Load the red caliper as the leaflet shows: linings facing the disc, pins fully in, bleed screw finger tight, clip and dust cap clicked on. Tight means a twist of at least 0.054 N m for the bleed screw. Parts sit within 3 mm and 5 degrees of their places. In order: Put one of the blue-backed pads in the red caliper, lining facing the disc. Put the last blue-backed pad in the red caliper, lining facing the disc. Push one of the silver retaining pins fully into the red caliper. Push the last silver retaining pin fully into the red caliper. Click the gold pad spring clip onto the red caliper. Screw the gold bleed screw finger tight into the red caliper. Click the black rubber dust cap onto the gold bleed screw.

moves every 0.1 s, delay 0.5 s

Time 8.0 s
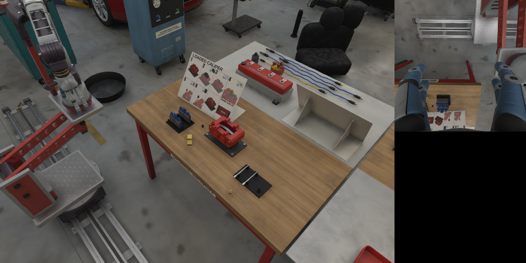C548 R360701473500600499430500571126t518426647i518574647m482574647r482426647e314625555

hold
R500499500
R500496500e499496499
R499491500e498490499
R499486499e497486498
R500483499e496483497
R500479500e495480497
R499475500e494479497
R499475499e494479497
R499478499e494479496
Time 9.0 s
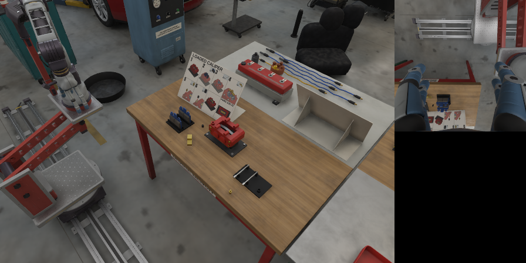C548 R359699473500600499430500571126t518426647i518574647m482574647r482426647e314623555

R500479500e493479495
R500479500e493479495
R499480499e493479494
R499480499e492479494
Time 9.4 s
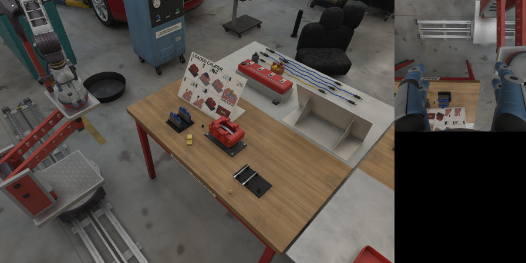C548 R359690473500600499430500571126t518426647i518574647m482574647r482426647e312615554

R500479500e491479494
R499479499e491479493
R495479496e491479492
R493479493e491479492
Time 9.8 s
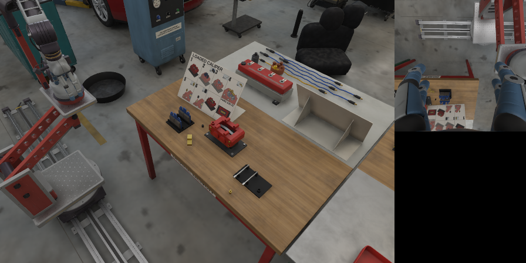C548 R359680473500600499430500571126t518426647i518574647m482574647r482426647e309606552

R492480492e491479491
R490479490e490479490
R489479490e489479490
R488479489e489479489
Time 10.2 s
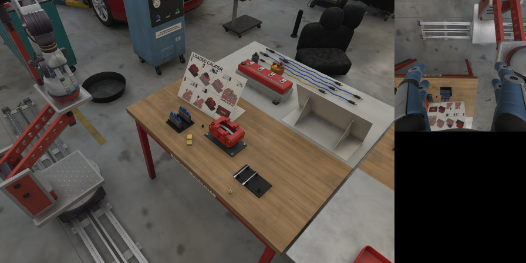C548 R358671472500600499430500571126t518426647i518574647m482574647r482426647e305597549

R489480489e489479488
R488480488e488479488
R487480487e487479487
R485478485e486479487
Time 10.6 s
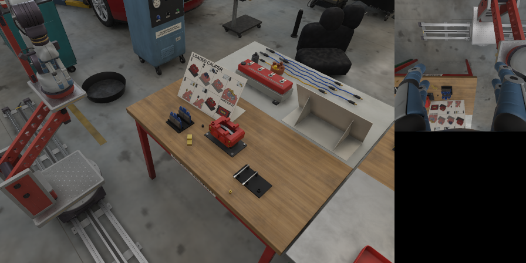C548 R355662469500600499430500571126t518426647i518574647m482574647r482426647e301588545

R485479486e486479486
R485480486e485479486
R484479485e484479485
R483479484e484479484
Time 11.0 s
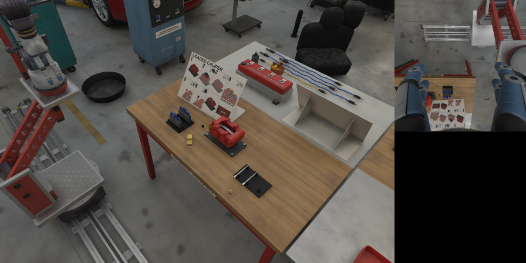C548 R350653464500600499430500571126t518426647i518574647m482574647r482426647e296579540

R482480483e483480483
R483482483e483480483
R486485486e482480482
R490489490e484483485
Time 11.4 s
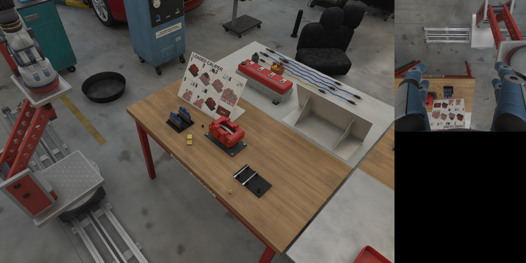C548 R344644458500600499430500571126t518426647i518574647m482574647r482426647e290570534

R493493494e490490491
hold
hold
hold
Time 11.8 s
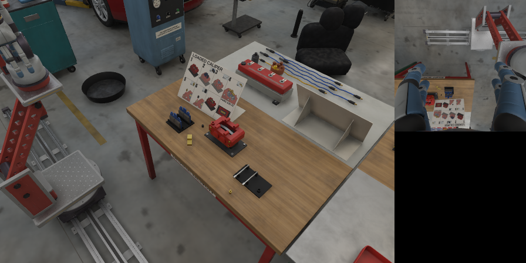C548 R336636450500600499430500571126t518426647i518574647m482574647r482426647e283561527

hold
hold
hold
B500496500
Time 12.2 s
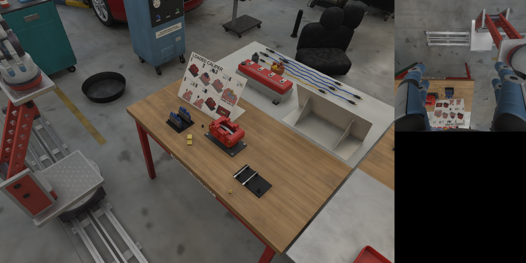C548 R333633448500600499430500571126t518426647i518574647m482574647r482426647e278556523

B500490500
B499483500
R500500499 B499478500
B499472500
B499466500
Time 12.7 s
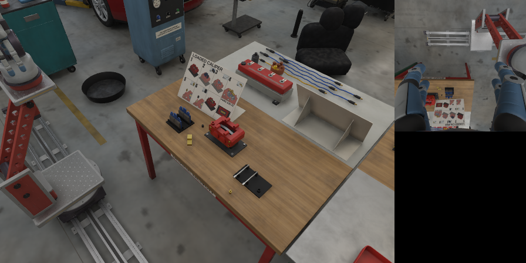C548 R333632448500600499430500571126t518426647i518574647m482574647r482426647e278556523

B499461500
B498456500
B498451500
B499446500
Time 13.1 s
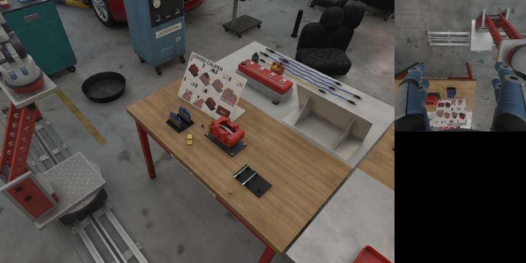C548 R339632442500600499430500571126t518426647i518574647m482574647r482426647e282556518

B498442501
B497438501
B498435500
B498433500
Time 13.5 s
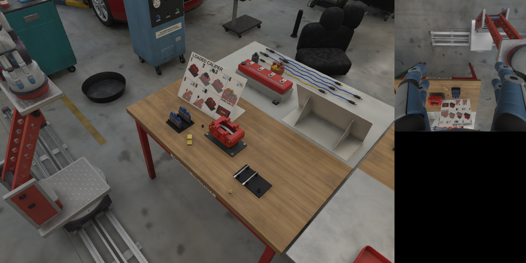C548 R350632429500600499430500571126t518426647i518574647m482574647r482426647e293556506

B497431500
B498428500
B498427500
B497426501
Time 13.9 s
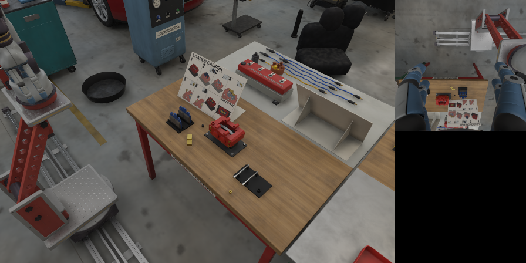C548 R368632410500600499430500571126t518426647i518574647m482574647r482426647e310556488

B497426501
B497426500
B497427500
B498428500
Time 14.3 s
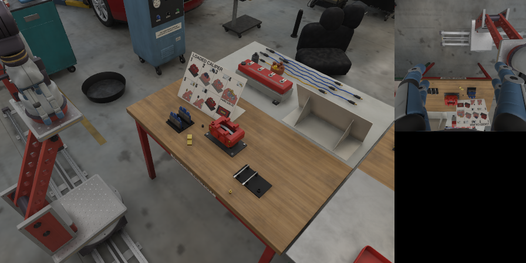C548 R389632388500600499430500571126t518426647i518574647m482574647r482426647e331556466

B498430500
B497432500
B497435500
B498438500
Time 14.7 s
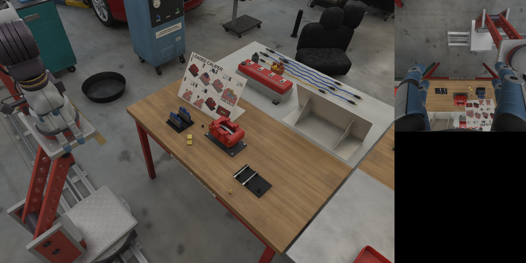C548 R410632364500600499430500571126t518426647i518574647m482574647r482426647e352556442

B498442500
B498446501
B498450501
B498455500
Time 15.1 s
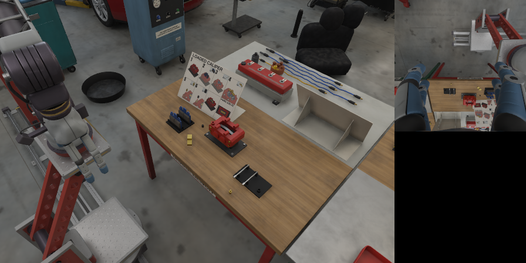C548 R430632342500600499429500571126t518426647i518574647m482574647r482426647e373556420

B499460500
B499466500
B499472500
B499477500
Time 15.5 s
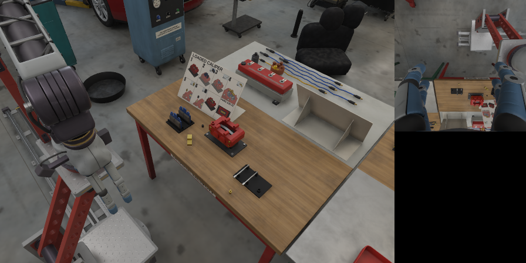C548 R447632324500600499429500571126t518426647i518574647m482574647r482426647e390556401

B499483500
B500489500
hold
hold
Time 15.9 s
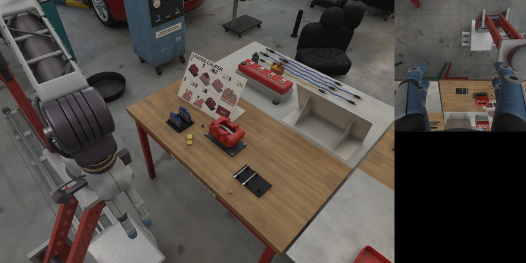C548 R459632312500600499429500571126t518426647i518574647m482574647r482426647e402556388

hold
hold
hold
R516506507502490498500t500501500i500499500m500499500r500501500
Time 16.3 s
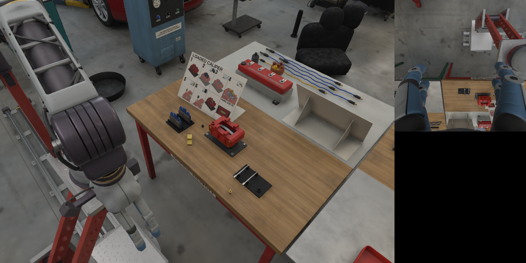C548 R463632307500600499429500571126t518426647i518574647m482574647r482426647e407556382

R534512515505478496500t500505500i500495500m500495500r500505500
R547517523506470494500t500508500i500492500m500492500r500508500
R551518528506467492500t500510500i500490500m500490500r500510500
R553520533507465491500t500510500i500490500m500490500r500510500
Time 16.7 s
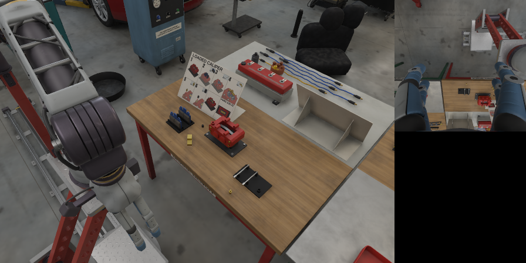C548 R463632307500600499429500571126t518426647i518574647m482574647r482426647e407556382

R552520536507465491500t500508500i500490500m500490500r500510500
R550519540506465490500t500506500i500490500m500490500r500510500
R547519543506466490500t500505500i500489500m500489500r500511500
R545520545506466489500t500506500i500489500m500489500r500511500
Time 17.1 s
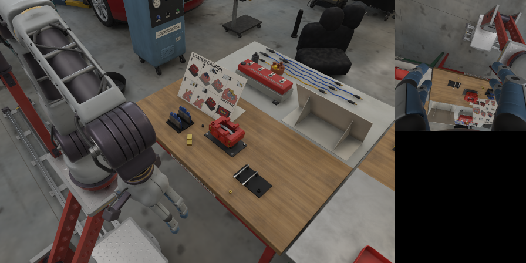C548 R478638315505600507410501544118t518433647i518567647m482567647r482433647e411557379

R543520548506467489500t500507500i500489500m500489500r500511500
R539520551506468489500t500508500i500489500m500489500r500511500
R536520552506468488500t500508500i500489500m500489500r500511500
R533520554506468488500t500508500i500489500m500489500r500511500
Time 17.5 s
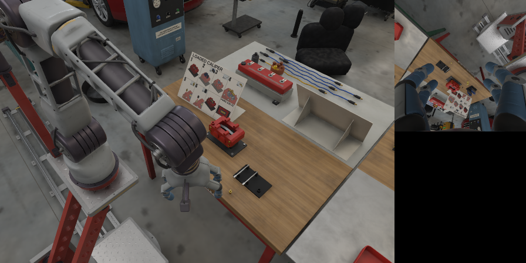C548 R500646332510597520401511494095t518443647i518554647m482554647r482446647e420558374

R530520556506469488500t500508500i500489500m500489500r500511500
R527521558506470488500t500508500i500488500m500488500r500512500
R523521559505471488500t500509500i500488500m500488500r500512500
R520522560505472488500t500510500i500494500m500494500r500506500
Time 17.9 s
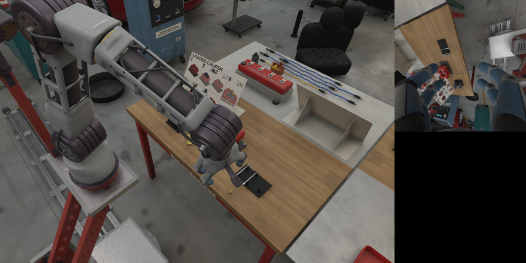C548 R517655353510594534418527450072t518452647i518541647m482541647r482459647e431560371

R516522561506472487500t500511499i500495499m500495499r500505499
R513523562506472487500t500511499
R509523562506473487500t500503499i500494498m500494498r500506498
R506524562506474488500t500510497i500481494m500481494r500519494
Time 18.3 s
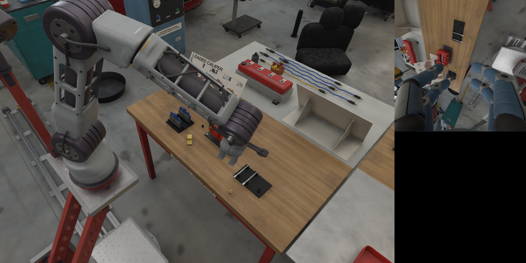C548 R529663378507589545454543422049t518463647i518527647m482527647r482473647e443564373

R502524562506474488500t500502501i500500501m500500501r500500501
R499525562506474487500t500502501i500505502m500505502r500495502
R495526562506475487500t500499502
R491527561506476488500t500501500
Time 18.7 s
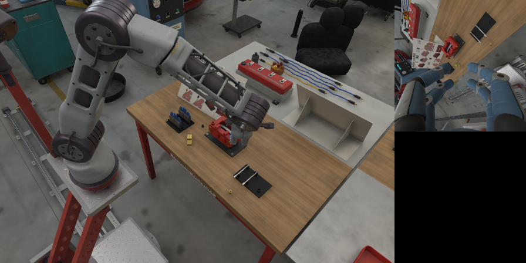C548 R535673404502584554497554416029t518476646i518521646m482521646r482479646e454569379

R488527560506476488500
R485527559506476488500
R482528558506476488500
R478529556506477488500
